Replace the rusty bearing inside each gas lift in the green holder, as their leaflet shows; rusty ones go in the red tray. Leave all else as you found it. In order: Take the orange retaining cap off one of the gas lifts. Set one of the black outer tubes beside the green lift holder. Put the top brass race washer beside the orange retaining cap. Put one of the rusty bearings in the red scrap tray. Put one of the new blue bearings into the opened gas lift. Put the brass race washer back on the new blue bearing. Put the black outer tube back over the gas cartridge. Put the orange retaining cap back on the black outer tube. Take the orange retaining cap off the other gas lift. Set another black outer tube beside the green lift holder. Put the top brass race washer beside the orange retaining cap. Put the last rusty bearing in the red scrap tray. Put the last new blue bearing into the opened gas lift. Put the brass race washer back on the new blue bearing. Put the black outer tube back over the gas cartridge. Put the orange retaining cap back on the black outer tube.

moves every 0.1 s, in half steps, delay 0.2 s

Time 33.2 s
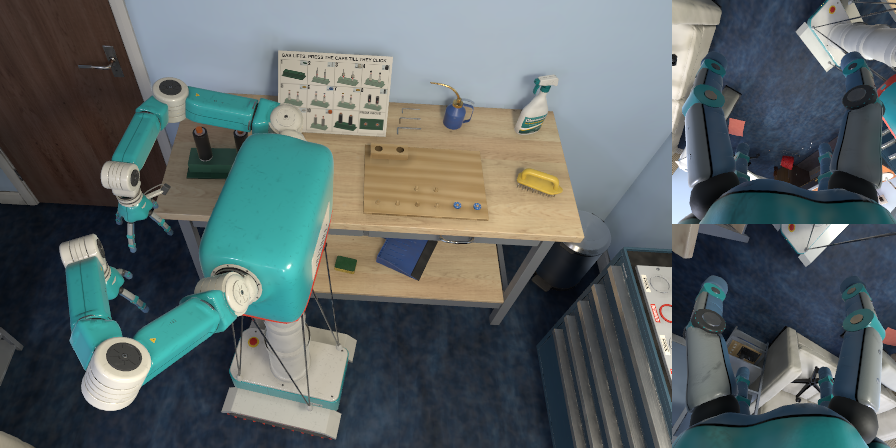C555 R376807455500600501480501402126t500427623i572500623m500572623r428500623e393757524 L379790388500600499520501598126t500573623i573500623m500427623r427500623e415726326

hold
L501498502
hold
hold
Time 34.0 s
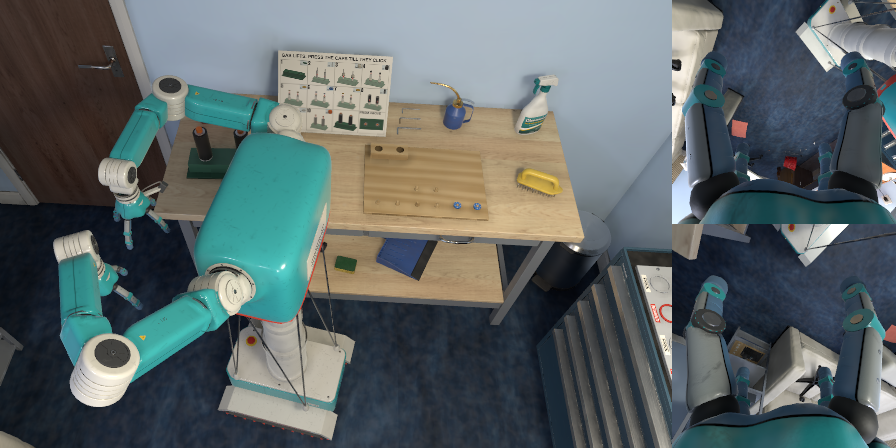C555 R375807457500600501477500403126t500427623i572500623m500572623r428500623e393757527 L376790391499600499523501597126t500573623i573500623m500427623r427500623e410726328

R512500521t500504500i496500500m500496500r504500500 B500500500
R522506549t500512500i488500500m500488500r512500500
R525512578
R535512587t500510499i490500499m500490499r510500499 L505498496
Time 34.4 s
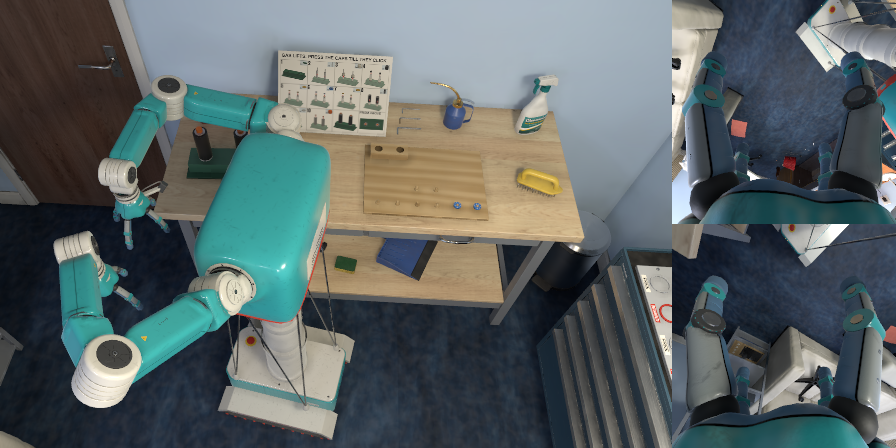C555 R376807459499600501477501403126t500429623i571500623m500571623r429500623e393757529 L376789391499600500523501597126t500573623i573500623m500427623r427500623e408726328

R548510590t500506499i490500499m500490499r510500499
R546514597t500505500i489500500m500489500r511500500 L507496496
R538516603t500505500i488500500m500488500r512500500e547508599 L495498504
R535516603t500506500i487500500m500487500r513500500e557504598
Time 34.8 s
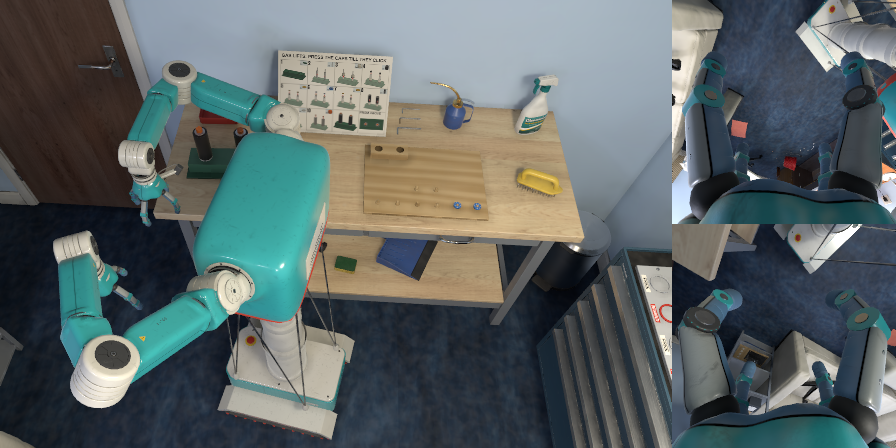C555 R383810477499600500478500403101t500442623i557500623m500557623r443500623e397760548 L377790390499600500522501597126t500573623i573500623m500427623r427500623e410727327

R538514601t500508500i488500500m500488500r512500500
R544512598t500508500i495500500m500495500r505500500
R545512600t500509500i495500500m500495500r505500500
R541516601t500508500i497500500m500497500r503500500
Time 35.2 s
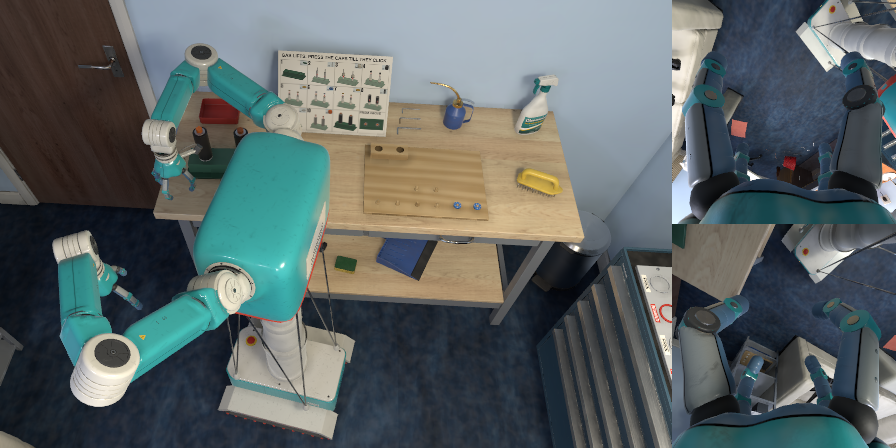C555 R392814499500600500478500402079t500449623i542500623m500542623r458500623e409762569 L376790391500600499522501598126t500573623i573500623m500427623r427500623e410726328

R538516601t500501500i494500499m500494499r506500499 L498498501
R540514599t500508499i484500497m500484497r516500497
R542512600t500502500i498500500m500498500r502500500
R541514601t500511498i491500498m500491498r509500498
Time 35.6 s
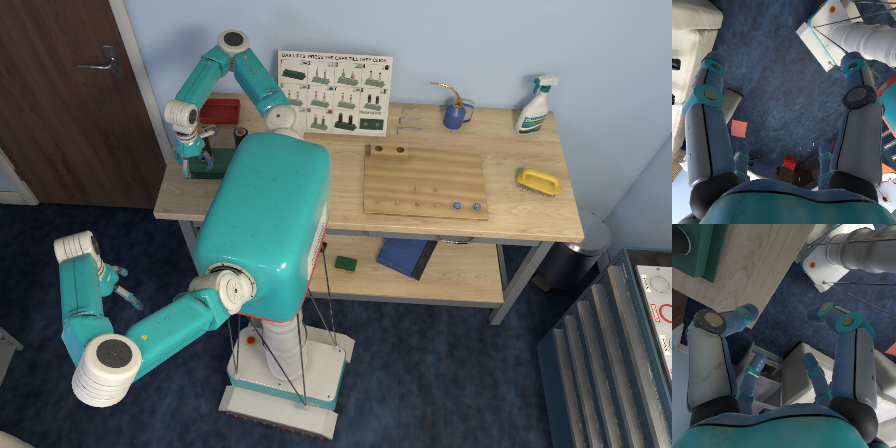C555 R401818522500600500478500402066t500458623i538500623m500538623r462500623e431763587 L376790391500600499522501598126t500573623i573500623m500427623r427500623e410726328

R538514601t500500501i508500501m500508501r492500501
R540514599t500499501i507500501m500507501r493500501 L500496500
R540514599
R541514601
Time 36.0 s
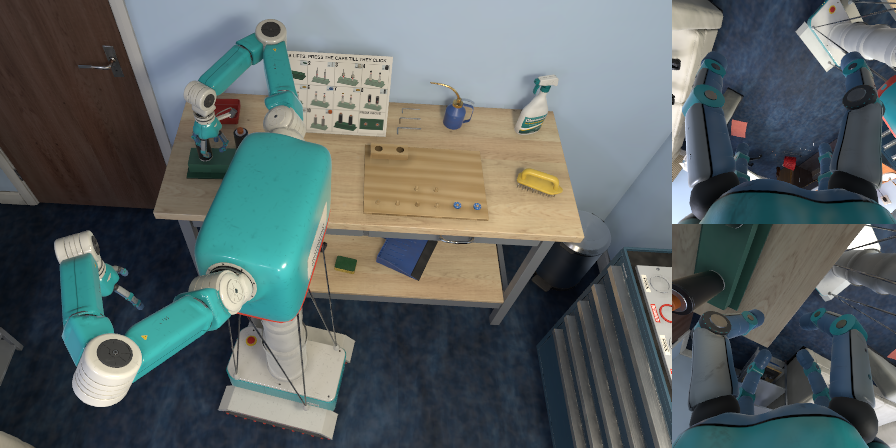C555 R410822544500600500478500402051t500466622i530500622m500530622r470500622e458760596 L377790391499600499522501598126t500573623i573500623m500427623r427500623e410726328

R541512601
R539512595500498500500
R532510577
R521506555
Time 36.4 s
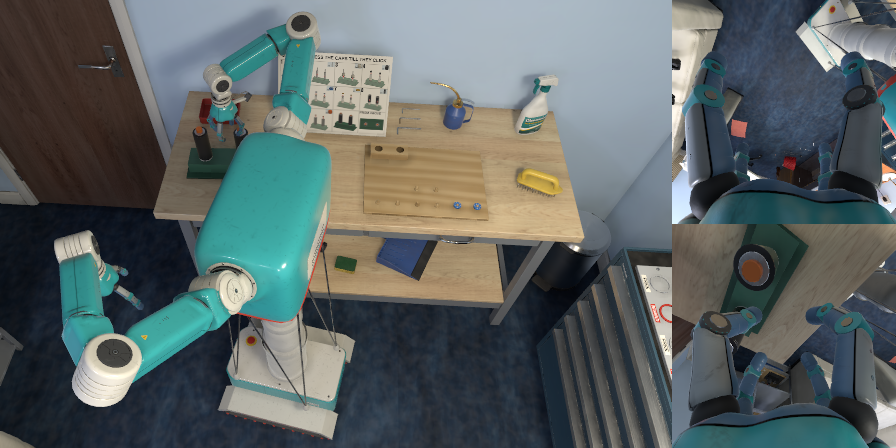C555 R419825566500600500478500403061t500463623i537500623m500537623r463500623e482751594 L377790391499600499522501598126t500573623i573500623m500427623r427500623e410726328

R510502528
hold
R500496500
hold
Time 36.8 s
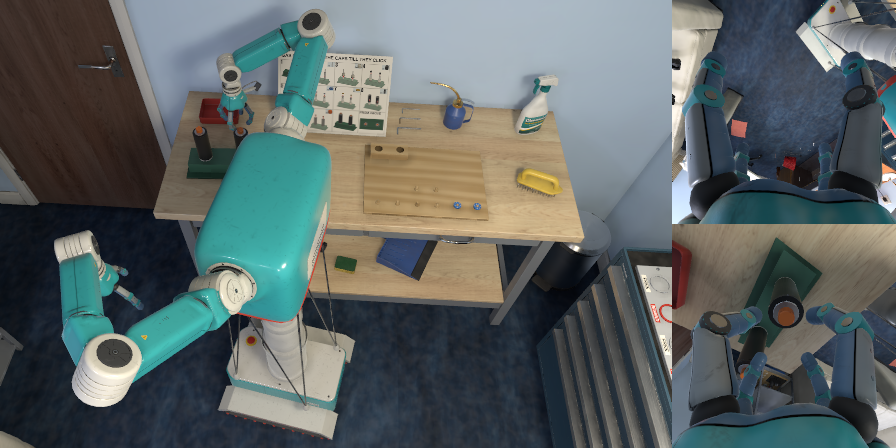C555 R424828578500600500478500402061t500463623i537500623m500537623r463500623e490747591 L377790391499600499522501598126t500573623i573500623m500427623r427500623e410726328

R502500499t500505500i496500500m500496500r504500500
R504518499t500512500i489500500m500489500r511500500
R507536499t500507498i491500498m500491498r509500498
R507544499t500503500i498500500m500498500r502500500
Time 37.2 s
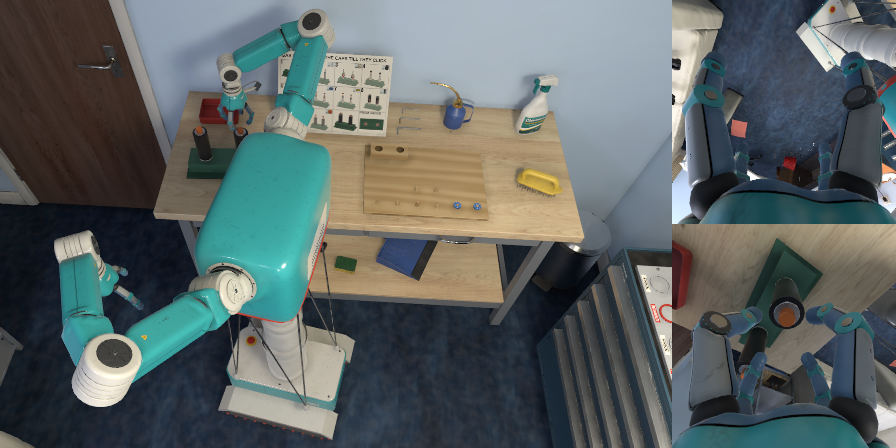C555 R424828578500600500478500402060t500464623i537500623m500537623r463500623e490747591 L377790391499600499522501598126t500573623i573500623m500427623r427500623e410726328

R503542500t500502500i498500500m500498500r502500500
R500524500t500510498i488500497m500488497r512500497
Rt500503500i498500501m500498501r502500501
Rt500504499i495500499m500495499r505500499
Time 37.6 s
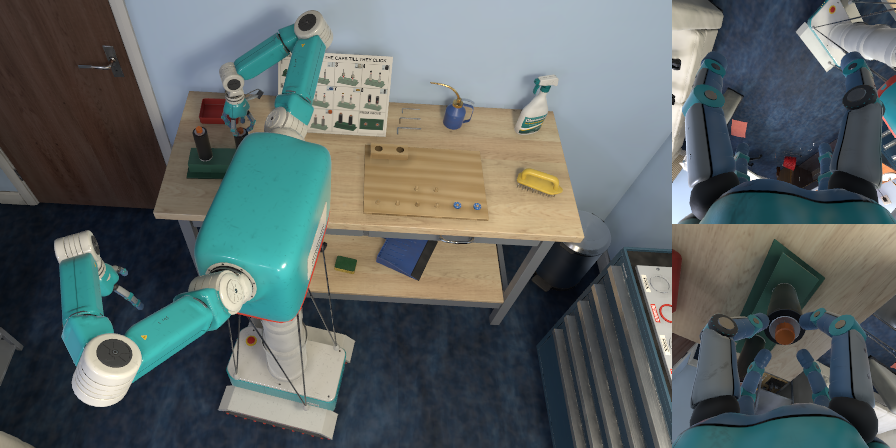C555 R425837578500600500479500402045t500471623i530500623m500530623r470500623e487750593 L377790391499600499522501598126t500573623i573500623m500427623r427500623e410726328

Rt500497501i503500502m500503502r497500502
hold
Ri502500501m500502501r498500501
R502494499
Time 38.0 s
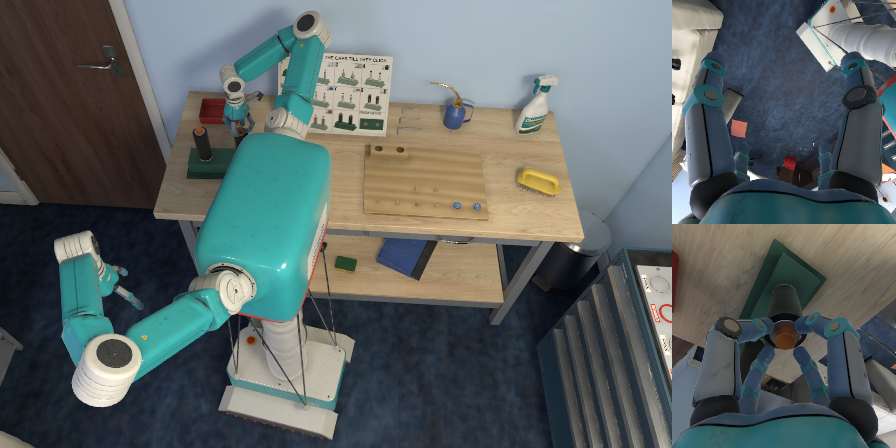C555 R425838578500600500479500402034t500477622i524500622m500524622r476500622e487750593 L377790391499600499522501598126t500573623i573500623m500427623r427500623e410726328

hold
hold
R501496502
hold
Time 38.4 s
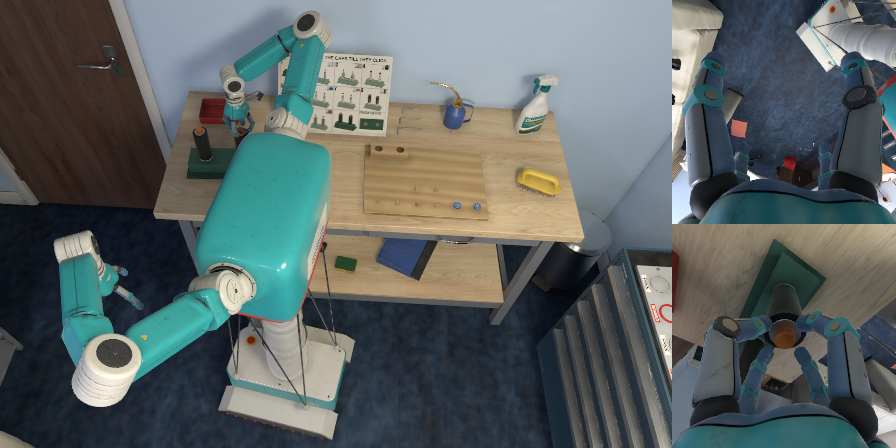C555 R425838578500600500479500402038t500474623i526500623m500526623r474500623e487750593 L377790391499600499522501598126t500573623i573500623m500427623r427500623e410726328

hold
Rt500508500i492500500m500492500r508500500
Rt500511500i488500500m500488500r512500500
Rt500512500i488500500m500488500r512500500
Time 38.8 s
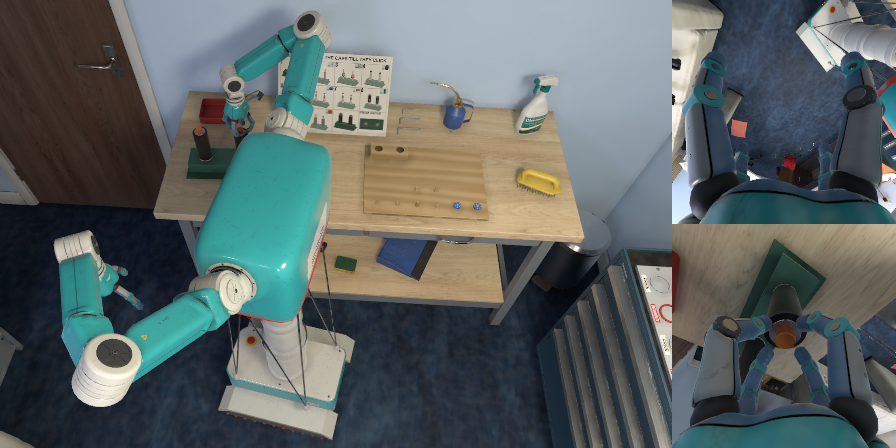C555 R425838578500600500479500402038t500474623i526500623m500526623r474500623e487750593 L377790391499600499522501598126t500573623i573500623m500427623r427500623e410726328

Rt500502500i496500499m500497499r504500499
Rt500503498i493500496m500493496r507500496
Rt500508495i487500492m500486492r512500492
Rt500510495i485500492m500484492r515500492
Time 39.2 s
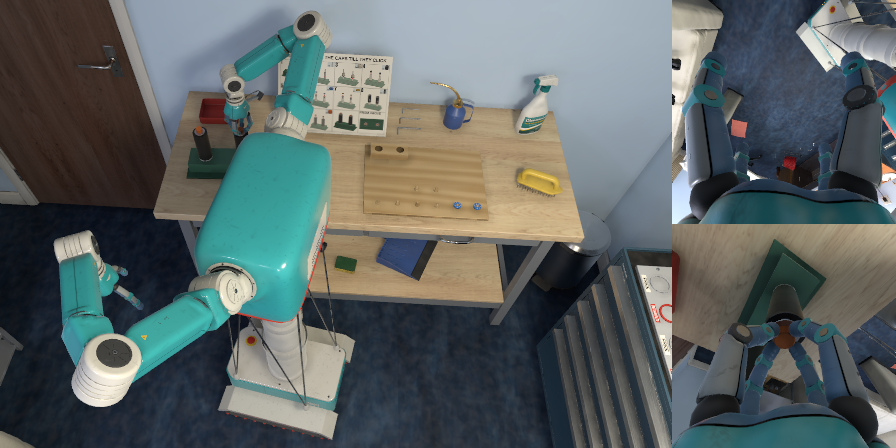C555 R425838578500600500478500402019t500485623i516500624m500517624r484500624e487750593 L377790391499600499522501598126t500573623i573500623m500427623r427500623e410726328

Rt500509495m500486493r514500493
hold
hold
R500490500
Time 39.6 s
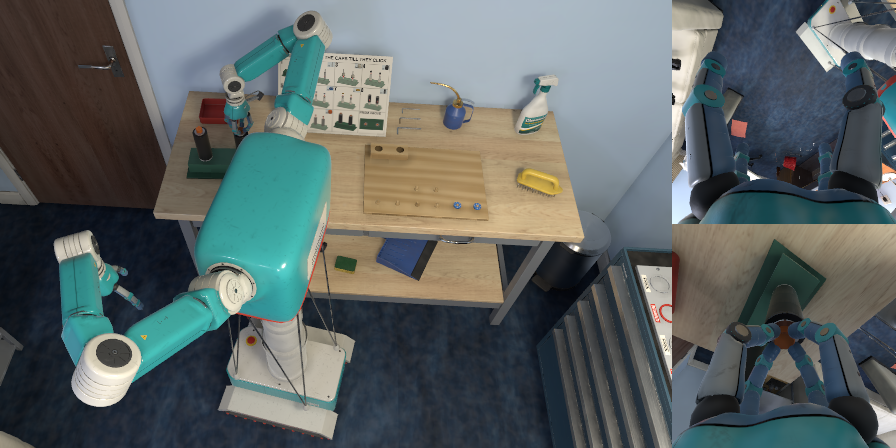C555 R425838578500600500478500402016t500485622i515500622m500515622r485500622e487750593 L376790391499600499522501598126t500573623i573500623m500427623r427500623e410726328

R500480500
R500470500
R501468504
R498470523
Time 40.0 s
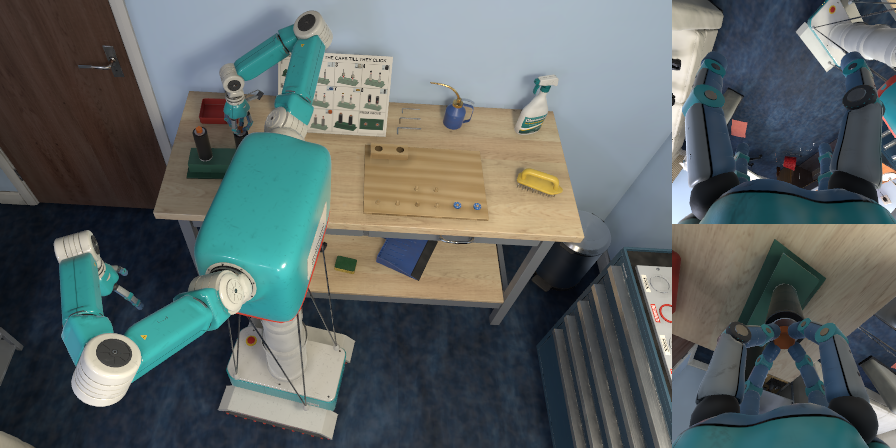C555 R425836578500600500478500402016t500486622i515500622m500515622r485500622e487749592 L376790391499600499522501598126t500573623i573500623m500427623r427500623e410726328

R491474549
R487486573
R485506587
R487530588
